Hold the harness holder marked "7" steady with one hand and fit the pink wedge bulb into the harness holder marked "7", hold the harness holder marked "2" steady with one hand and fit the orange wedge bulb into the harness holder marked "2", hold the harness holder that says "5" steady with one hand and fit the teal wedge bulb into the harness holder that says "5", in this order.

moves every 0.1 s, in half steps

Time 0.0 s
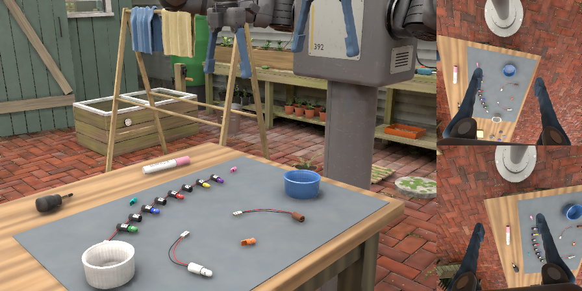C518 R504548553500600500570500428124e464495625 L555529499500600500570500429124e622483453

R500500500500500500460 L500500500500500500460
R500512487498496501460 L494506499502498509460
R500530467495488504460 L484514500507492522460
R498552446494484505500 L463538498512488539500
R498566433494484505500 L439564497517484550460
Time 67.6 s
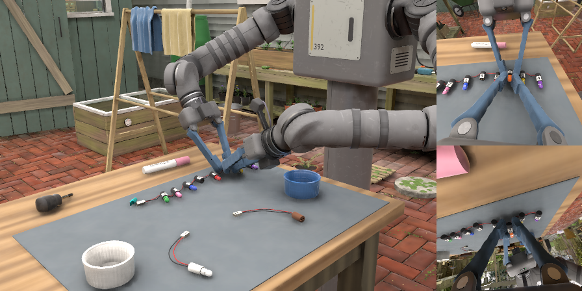C518 R501599513541578453580494560013e473555626 L503596509445554564582519555008e622557460

R503496498 L497504505
R500500500 L498500501500500500510
R500500503 L500500500500500500506
hold
hold
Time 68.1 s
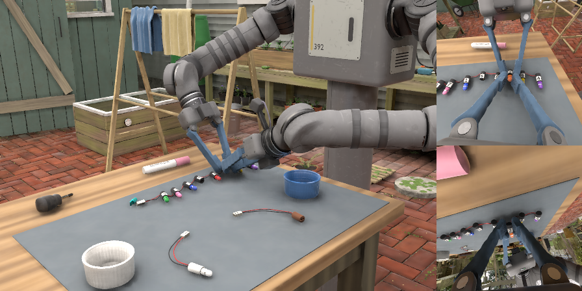C518 R501599513542578453579494560013e473555627 L503596509445554564582519555017e622557460

L502500499
R499500498 L507496492507506499500
L512490486512512499500
L512488483513512500500
L509488485
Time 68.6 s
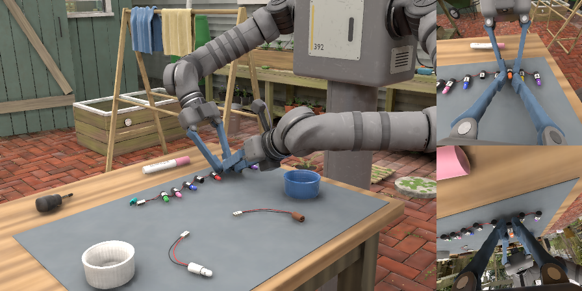C518 R501599513542578453580494560013e473555627 L504595507448551569584516552014e622556460

hold
hold
hold
L500500500500500500486
hold
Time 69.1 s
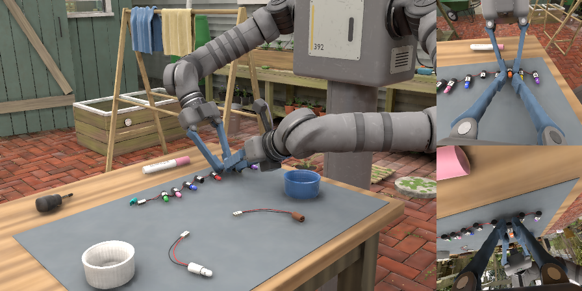C518 R501599513542578453580494560013e473555627 L505594506449550570585515551014e622556460

hold
hold
hold
hold
hold
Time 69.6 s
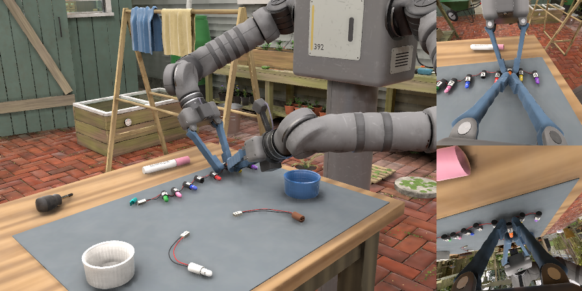C518 R501599513542578453580494560013e473555627 L505594506449550570585516551000e622556460

L498502504
R502498499 L495504507
R503498498 L495506509
R505494493 L496508511
R507492492 L497506510
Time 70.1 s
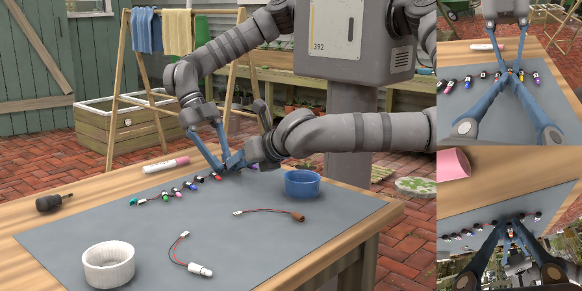C518 R501599513541578453580494560013e473555627 L505595507449550570585516551000e621557460

R508492491
R510490490 L499504508
R510490490 L497506512
R510490490
R508492491497498500500
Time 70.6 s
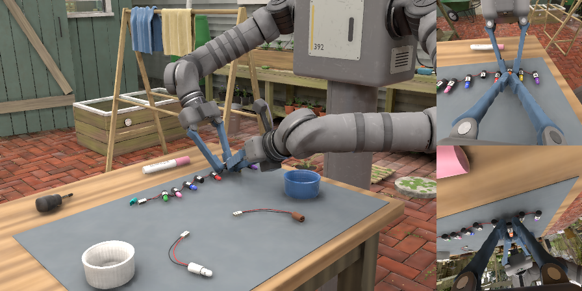C518 R501599513541578453580494560013e473555626 L505595507449550570585516551000e622556460

R505496496 L496504508
R500500500 L498502504499500498510
R498502501 L498502501499500498508
L498502501
hold
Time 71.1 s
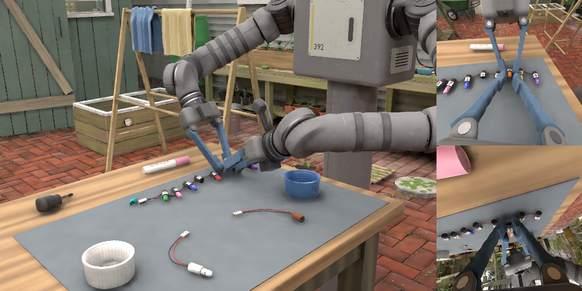C518 R501599513542578453579494561013e473555627 L505595507449550570585515551014e621556460

L498500501
L497504505
L491508512
L491510512
hold
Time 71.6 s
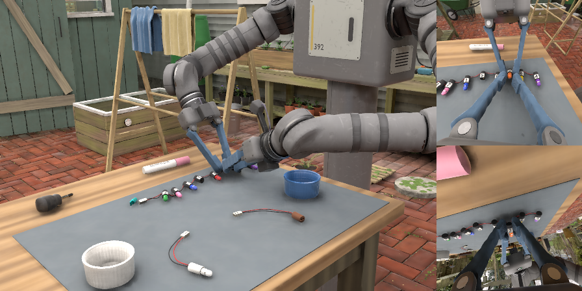C518 R501599513542578453579494561013e473555627 L504596508449550570585515551014e620557461

L497504505
hold
hold
L500500500500500500486
hold
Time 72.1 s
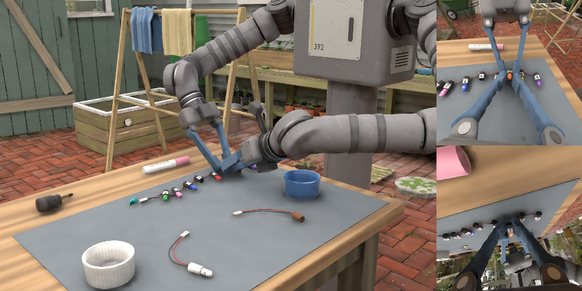C518 R501599513542578453579494561013e473555627 L503596509449550570585515551014e620557461

hold
hold
hold
hold
hold
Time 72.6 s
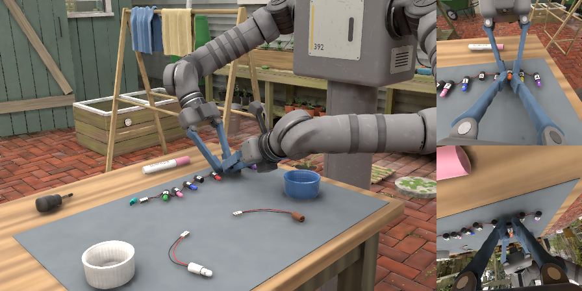C518 R501599513542578453579494561013e473555627 L503596509449550570585515551008e620557461

L502498499
R498500501 L500498497
hold
L500498497
hold
R500502503
hold
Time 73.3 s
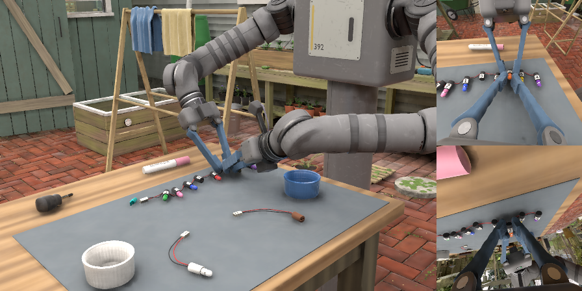C518 R501599513542578453579494561013e473555627 L503596509449550570585515551008e620557461

hold
hold
hold
hold
hold
hold
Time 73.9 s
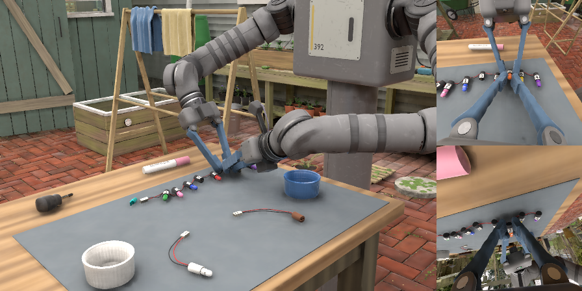C518 R501599513542578453579495561013e473555627 L503596509449550570585515551008e620557461

hold
hold
hold
hold
hold
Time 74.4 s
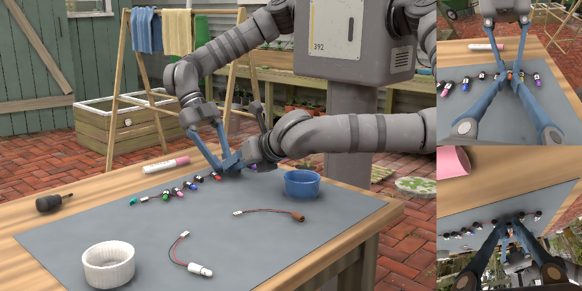C518 R501599513542578453579495561013e473555627 L503596509449550570585515551008e620557461

hold
hold
hold
hold
hold
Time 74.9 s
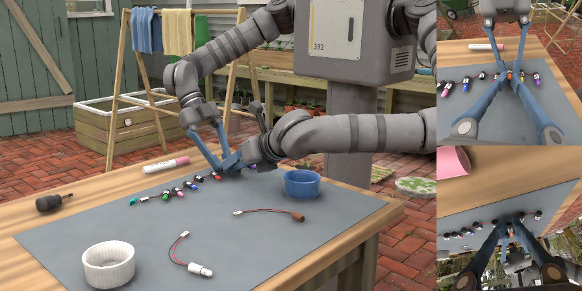C518 R501599513542578453579495561013e473555627 L503596509449550570585515551008e620557461

hold
hold
hold
hold
hold
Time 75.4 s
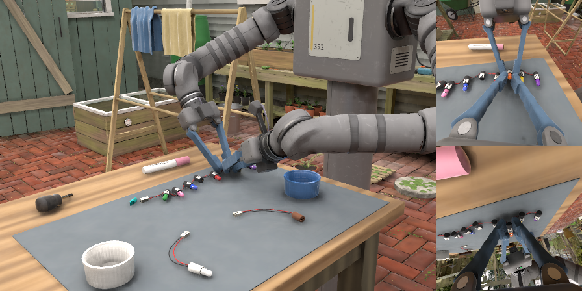C518 R501599513542578453579495561013e473555627 L503596509449550570585515551008e620557461

hold
hold
hold
hold
hold
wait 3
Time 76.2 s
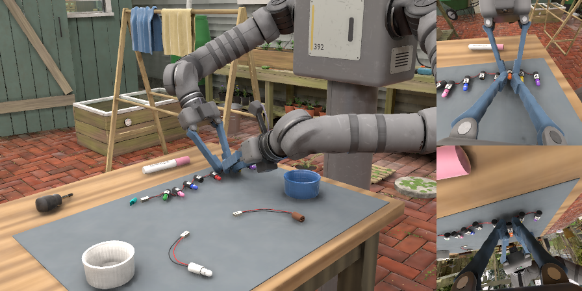C518 R501599513542578453579495561013e473555627 L503596509449550570585515551008e620557461

hold
hold
hold
hold
hold
hold
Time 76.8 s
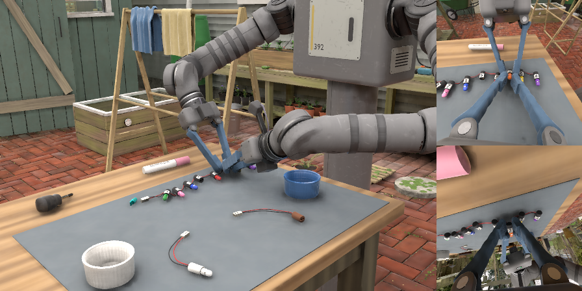C518 R501599513542578453579495561013e473555627 L503596509449550570585515551008e620557461

hold
hold
hold
hold
hold
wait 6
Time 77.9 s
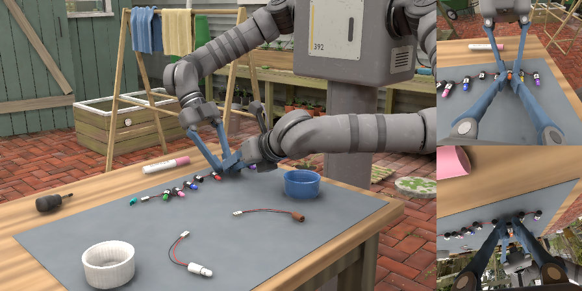C518 R501599513542578453579495561013e473555627 L503596509449550570585515551008e620557461

hold
hold
hold
hold
hold
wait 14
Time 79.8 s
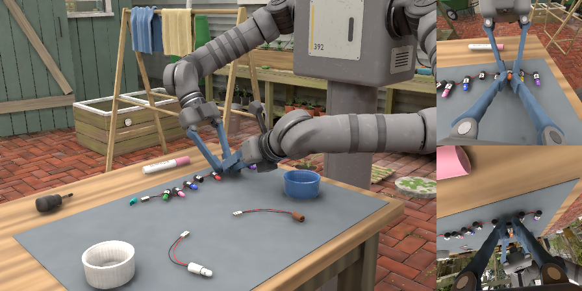C518 R501599513542578453579495561013e473555627 L503596509449550570585515551008e620557461

hold
hold
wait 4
R500500500 L500500500501500502510
L500500500501500502509
hold
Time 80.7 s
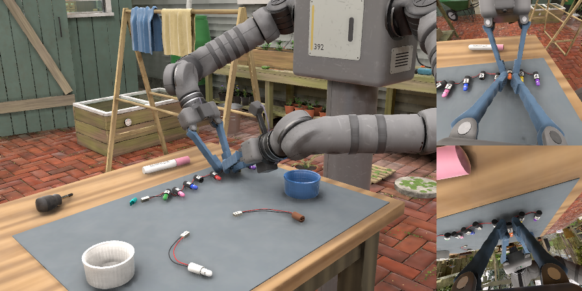C518 R501599513542578453579494561013e473555627 L503596509449550570585516551008e620557461

L500500500500500500500
hold
hold
L503498498
L510490484
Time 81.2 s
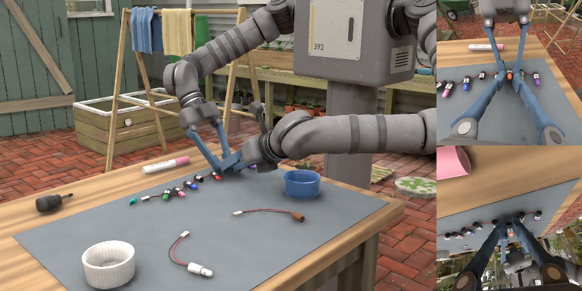C518 R501599513542578453579494561013e473555627 L503596509449550570585515551017e620557461

R500500500504500502500 L519480472
R500504500520500515500 L517480474
R500508500537500532500 L513488485
R500510500551500546500
R497508502559500553500
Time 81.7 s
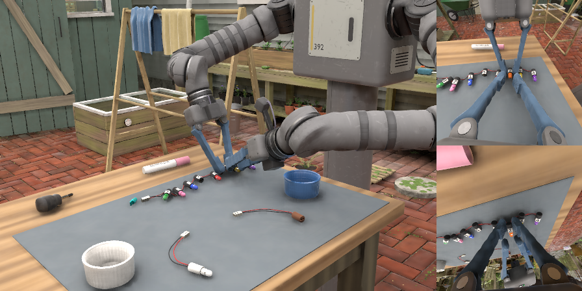C518 R501600513528591469580496560013e471548618 L506593505449550570585516551017e623555460

R495506504560500554500 L500500500
R494504505559500553500
R494506502542500538500
R496506501524500522510
R497506502509500508507
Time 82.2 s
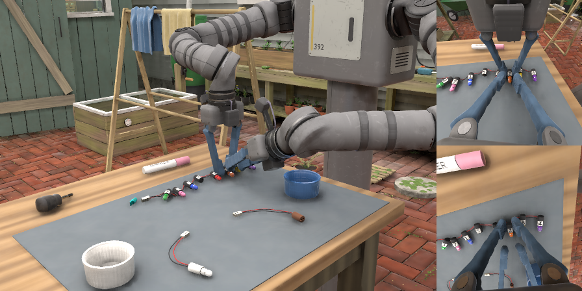C518 R500602513501600499581500559013e474531593 L506593505449550570585515551017e623555460

R498504501
hold
hold
hold
hold
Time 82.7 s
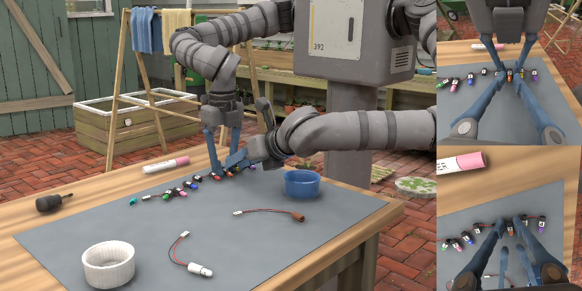C518 R500602513500600500581500559020e474531593 L506593505449550570585516551017e623555460

R502500499
R502496499
R502482499 L502496499497498500500
R500468500500498500500 L502492496493496498500
R497464500497486502500 L504482492486492495500
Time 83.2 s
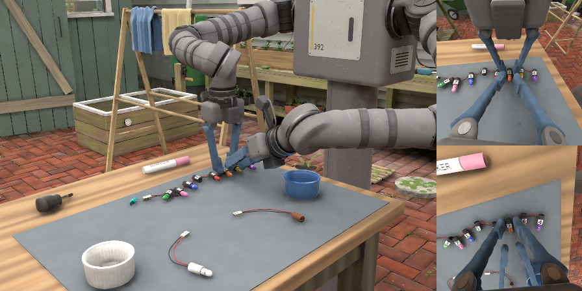C518 R501599513500600500580500560020e474530592 L506593505448552568584516552017e623555459

R493466495494470502500 L503474488478486494500
R485472487489452506500 L502468486471480492500
R474472477488440507500 L500466487465476491500
R460472465486430511500 L497468487461474490500
R447474452486426511500 L493472491459472489500
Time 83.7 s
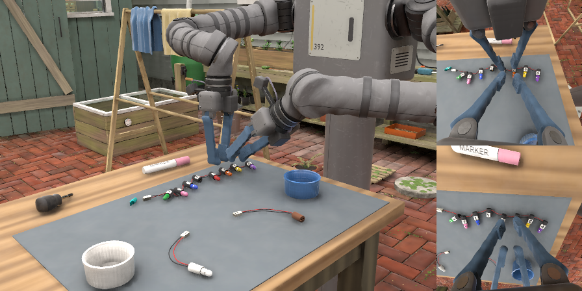C518 R496593509497600492553509585020e472524594 L506587502443568547577523559017e626546455

R433476441485422514500 L488478494456470489500
R424480432485422517500 L483482498455468487500
R415484427485422520500 L479488499453468489500
R408486422486422521500 L474490500453468489500
R405490417486422524500 L473496501453468489500
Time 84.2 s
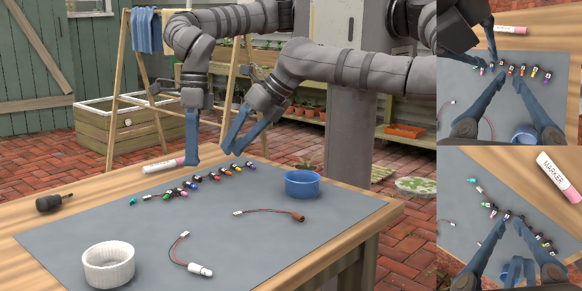C518 R480589495494598480499520598020e473519591 L503584502443582510566537565017e614537453

R404494415487422525500 L472498504453466489500
R404498415487424528500 L474502505453466489500e365434532
R405500417488424530500 L473502508453466489500e355412542
R410504421487426533500 L475504507452468487500e348388558
R417508426489426534500 L479502506452468487500e347378577
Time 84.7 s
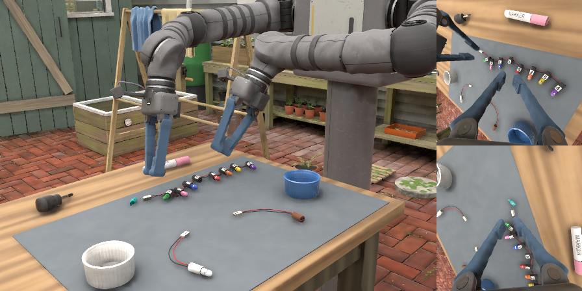C518 R461589478490594467444522580020e478519582 L497585504453583471555554564017e587523459

R427514435490428536500 L484502502453470489500e358386591
R437518445491428537500 L486500501454470490500e372400603
R451522457491434537500 L490500500460472491500e390418606
R465524469491442535500 L493498501463474491500e406430607
R480524480492452529500 L497498500468478492500e424440598
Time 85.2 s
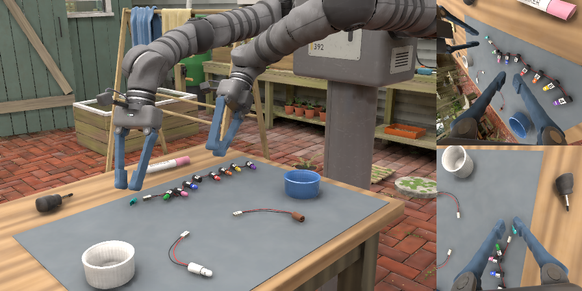C518 R449592468485589456410507544020e484524576 L495585504467572439547568556017e562503479

R490520487494464522500 L499496498474482493500e441452587
R493512495497478515500 L500498497483488495500e463468560
L500498500
hold
hold
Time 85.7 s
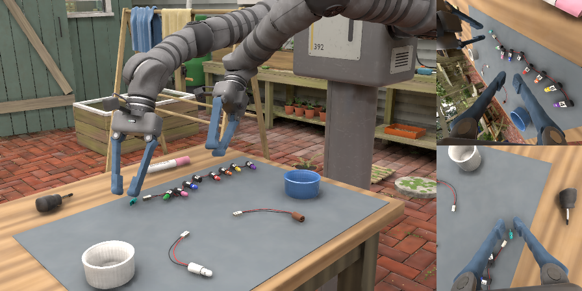C518 R448595467484587453405500532020e483526577 L495584504473567431545572552017e554497491

hold
R504516502500498500488 L500500500
R505528503
R507536505499498498500
R502530503
R501522502
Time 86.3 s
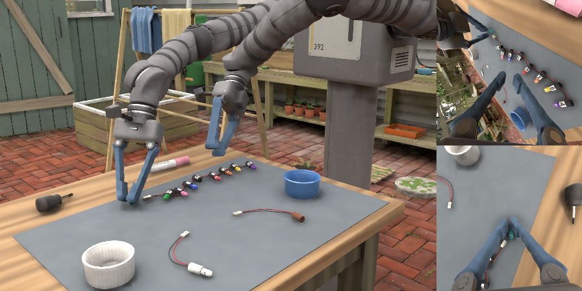C518 R449599468485587452405500531006e483529578 L495584504473567431545572552017e554497491

R500518500
hold
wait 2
R500502500
R501500502
hold
